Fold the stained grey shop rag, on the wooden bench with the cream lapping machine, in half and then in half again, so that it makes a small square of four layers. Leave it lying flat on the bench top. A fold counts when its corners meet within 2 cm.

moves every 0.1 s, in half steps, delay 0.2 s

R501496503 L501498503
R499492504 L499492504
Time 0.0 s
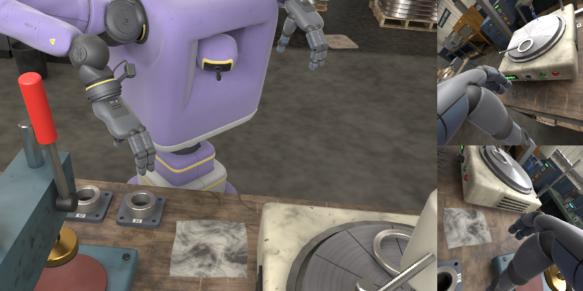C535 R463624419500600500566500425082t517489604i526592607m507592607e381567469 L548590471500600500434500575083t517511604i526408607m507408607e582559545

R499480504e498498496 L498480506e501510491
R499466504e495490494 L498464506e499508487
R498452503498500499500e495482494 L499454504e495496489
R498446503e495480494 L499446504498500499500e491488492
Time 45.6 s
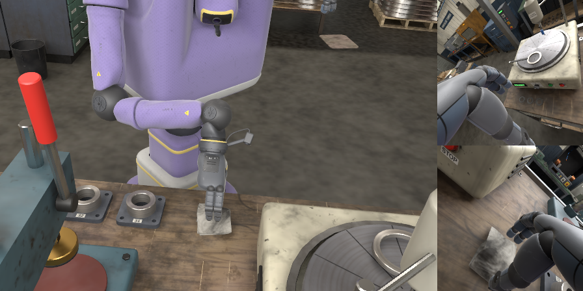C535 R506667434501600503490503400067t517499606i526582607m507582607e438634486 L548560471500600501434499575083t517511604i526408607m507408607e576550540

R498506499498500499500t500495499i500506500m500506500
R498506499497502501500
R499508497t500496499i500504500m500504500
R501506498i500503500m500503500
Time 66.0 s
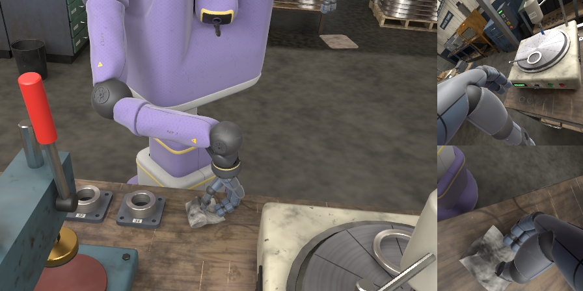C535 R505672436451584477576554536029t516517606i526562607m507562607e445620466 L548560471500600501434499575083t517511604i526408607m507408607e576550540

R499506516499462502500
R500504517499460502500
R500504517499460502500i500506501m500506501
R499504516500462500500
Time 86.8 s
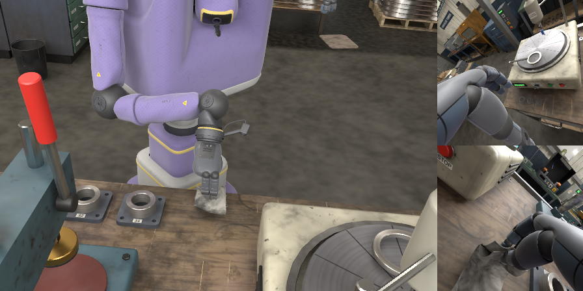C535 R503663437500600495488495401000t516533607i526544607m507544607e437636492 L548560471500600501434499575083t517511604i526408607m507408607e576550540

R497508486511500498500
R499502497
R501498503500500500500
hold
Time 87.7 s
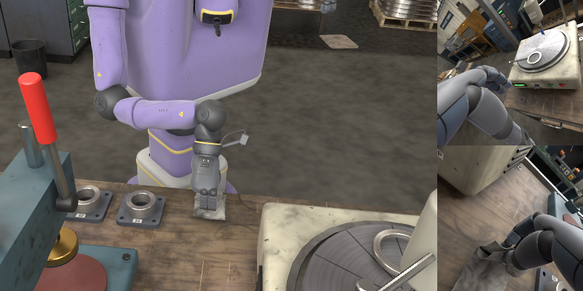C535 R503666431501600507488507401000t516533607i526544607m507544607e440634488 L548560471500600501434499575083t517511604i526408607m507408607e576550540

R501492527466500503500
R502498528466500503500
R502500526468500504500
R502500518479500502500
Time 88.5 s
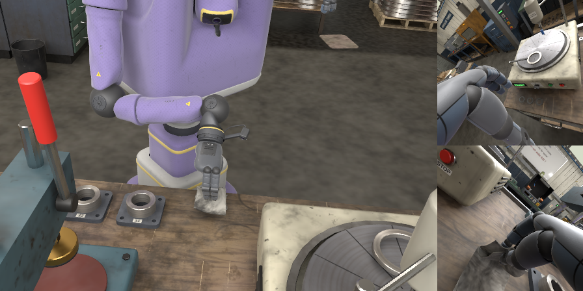C535 R504664438497596471489470405000t516533607i526544607m507544607e434637496 L548560471500600501434499575083t517511604i526408607m507408607e576550540

R500506524473500503500
R501510530471500504500
R502512526473500503500
R501516523479500502500e503502507
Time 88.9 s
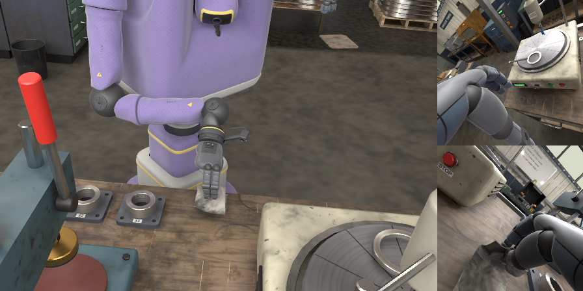C535 R504665441495591459489459410000t516533607i526544607m507544607e434638498 L548560471500600501434499575083t517511604i526408607m507408607e576550540

R502516521484500501500
R502518518486500503500
R500518517486500503500
R499510512
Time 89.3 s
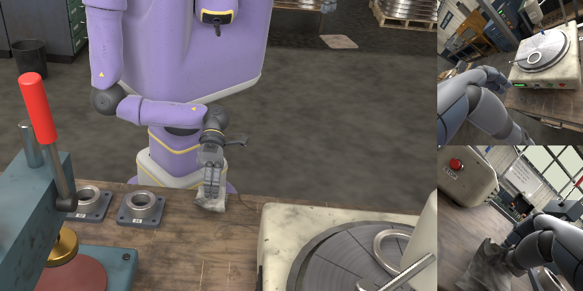C535 R504669445494584446490445417000t516533607i526544607m507544607e434639500 L548560471500600501434499575083t517511604i526408607m507408607e576550540

hold
hold
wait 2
R498482496507500497500
R498470489514500497500
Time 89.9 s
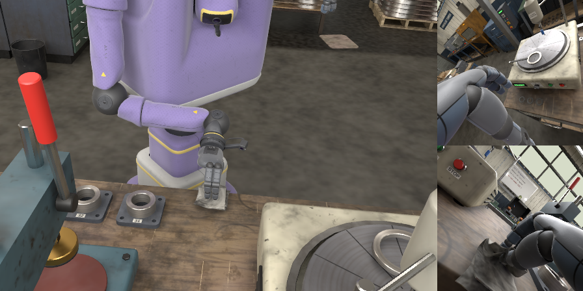C535 R504671447493581442491441420000t516533607i526543607m507544607e434639502 L548560471500600501434499575083t517511604i526408607m507408607e576550540

R497464486518500498500
R497464486518500498500
R498464489519500496500
R500466490519500496500
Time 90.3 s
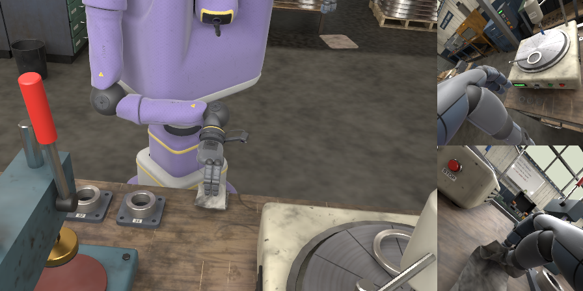C535 R504665444494587451490451414000t516533607i526544607m507544607e433639500 L548560471500600501434499575083t517511604i526408607m507408607e576550540

R499476494513500499500
hold
hold
hold
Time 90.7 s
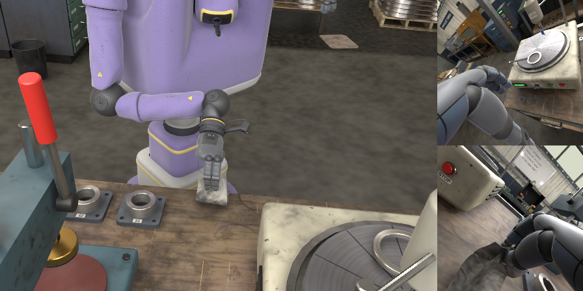C535 R504660443495592461489461409000t516533607i526544607m507544607e434638498 L548560471500600501434499575083t517511604i526408607m507408607e576550540

hold
R501498516489500502500
R501500530479500502500
R502500536476500503500
R502502533476500503500
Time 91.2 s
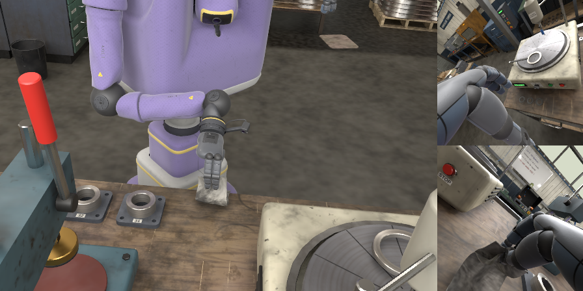C535 R504660445495590456490456411000t516533607i526544607m507544607e434638499 L548560471500600501434499575083t517511604i526408607m507408607e576550540

R503510531476500503500
R502514528476500503500e504502508
R500508517
R498500506
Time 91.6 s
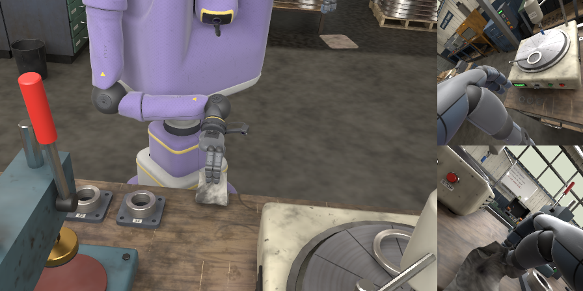C535 R505662451493580441491440420000t516533607i526543607m507544607e433639503 L548560471500600501434499575083t517511604i526408607m507408607e576550540

R499498502500500500500
hold
R501498503
R502504508494500501500
R503512517490500500500
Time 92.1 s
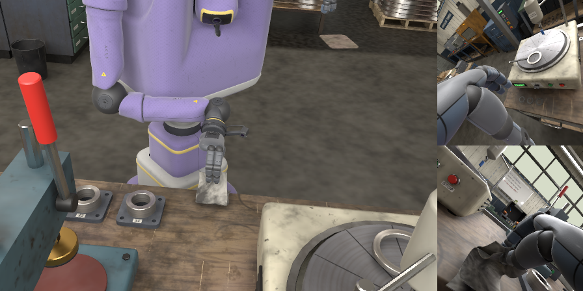C535 R505663452493578438491437423000t516533607i526543607m507544607e434639503 L548560471500600501434499575083t517511604i526408607m507408607e576550540

R502516518490500500500
R503518517492500502500
R503520514
R502520511500500500500
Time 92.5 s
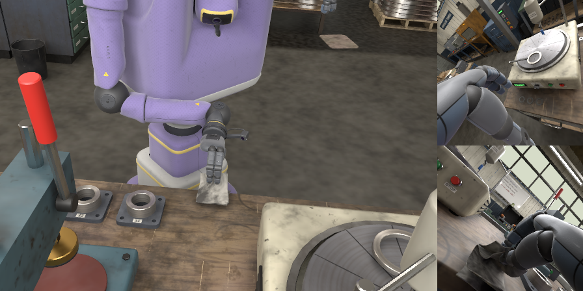C535 R505666455492574433491433427000t516533607i526543607m507543607e434640505 L548560471500600501434499575083t517511604i526408607m507408607e576550540

R500520507511500498500
R501518503521500498500
R500508500516500499500
R499502502506500499500
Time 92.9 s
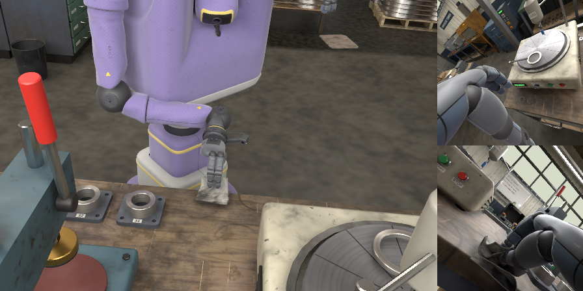C535 R506671456493577436491436424000t516533607i526543607m507543607e436640507 L548560471500600501434499575083t517511604i526408607m507408607e576550540

R499498502
hold
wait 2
R498502499508500498500
R499508497519500496500
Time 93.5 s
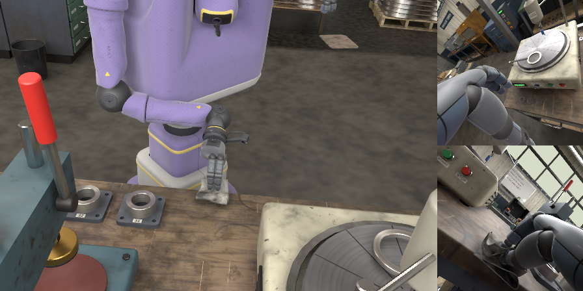C535 R506672456493580440491440421000t516533607i526543607m507544607e435640507 L548560471500600501434499575083t517511604i526408607m507408607e576550540

R499506494528500498500
R497500493534500497500
R497500493537500496500
R497500493535500495500e500498486
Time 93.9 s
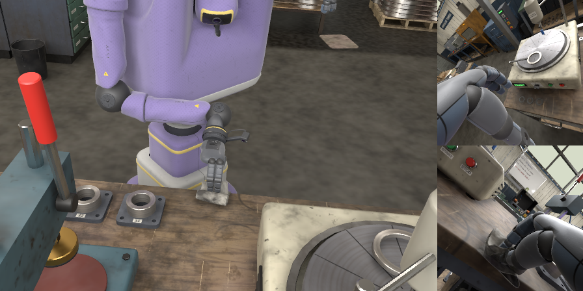C535 R506674456494589454490454412000t516533607i526544607m507544607e435640507 L548560471500600501434499575083t517511604i526408607m507408607e576550540

R498500492535500495500
R498502492537500496500e502494472
R499504494538500495500e501492464
R499506494538500495500
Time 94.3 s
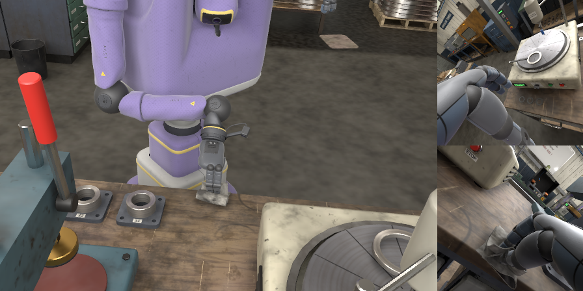C535 R506674454498598480488479403000t516533607i526543607m507543607e435640505 L548560471500600501434500575083t517511604i526408607m507408607e576550540

R498510496538500497500
R498510499537500496500t505537480i500477484m500486492
R500510507525500495500t504529486i500484489m500491494
R499510516513500499500t501513495i500495496m500499498
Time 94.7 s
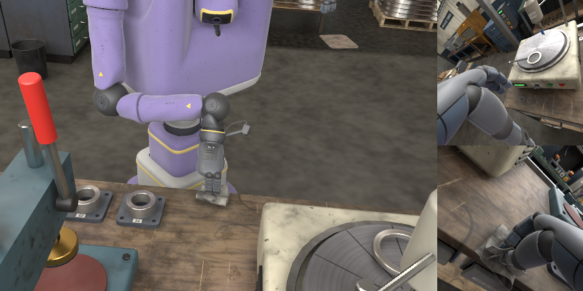C535 R506673453501600506488506401000t516533607i526543607m507543607e436638499 L548560471500600501434500575083t517511604i526408607m507408607e576550540

R497510518509500501500t500497498i500508499m500508499
R498508513t500498499i500506500m500506500
R499504509504500501500t500492498i500512500m500512500
R499500509506500499500t500493499
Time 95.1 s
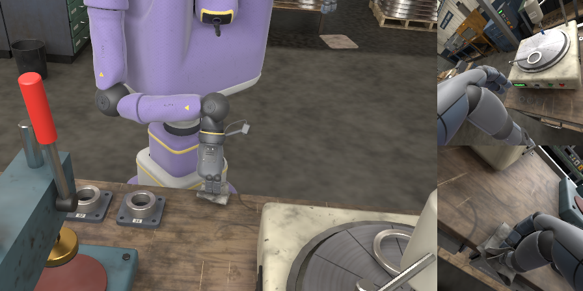C535 R506674455502599516488517402000t516531606i526547606m507547606e437638499 L548560471500600501434499575083t517511604i526408607m507408607e576550540

R500500507506500499500t500492500i500514500m500514500e498496489
R498500506504500501500t500494500i500513500m500513500e497494483
R498500506504500501500t500495501i500513501m500513501e498496489
R498500506504500501500t500494501i500512501m500512501
